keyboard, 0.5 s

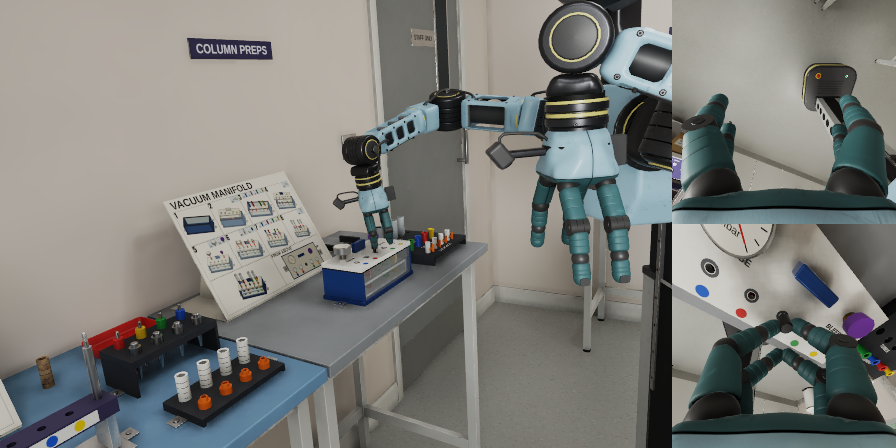R 78 334 1186, 14 99 6, -4 -6 100, 7, tips 18 -10 129, 19 14 131, -19 4 128, -19 -7 129. L 245 185 543, 0 100 0, 5 0 100, 112, tips 19 66 131, 19 -66 131, -19 -66 131, -19 66 131. Base. Camera 451, -2 23 97, 100 9 0

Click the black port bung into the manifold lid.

R> d1 r1 s2 i5 l1 x7
